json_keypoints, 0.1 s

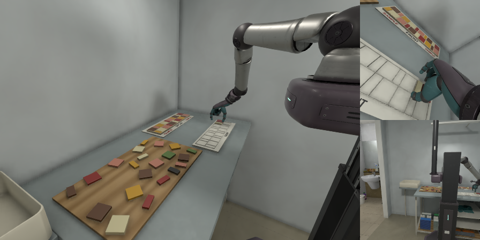R 460 -454 854, 0 0 -100, 100 2 0, 39, tips 15 10 124, 15 84 125, 6 43 73, -10 41 62, -22 39 57. Base. Camera 211 548 1212, 44 -83 -35, -88 -48 2
{"arm": {"points": [459.8, -454.1, 973.7, 430.7, -455.0, 853.6, 489.8, -453.6, 853.8], "thumb": [15.0, 9.6, 124.4], "index": [15.1, 84.2, 125.4], "middle": [6.2, 43.2, 72.9], "ring": [-9.9, 41.0, 61.7], "little": [-21.6, 38.8, 57.4]}, "base": [0.0, 0.0, 0.000]}

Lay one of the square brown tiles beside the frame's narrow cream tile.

{"arm": {"points": [468.3, -393.6, 989.8, 439.3, -396.5, 869.7, 498.0, -391.0, 869.9], "thumb": [14.9, 10.0, 124.4], "index": [15.1, 85.0, 125.4], "middle": [6.2, 44.0, 73.7], "ring": [-9.9, 40.9, 64.7], "little": [-20.6, 38.8, 59.4]}, "base": [0.1, 0.0, 0.000]}
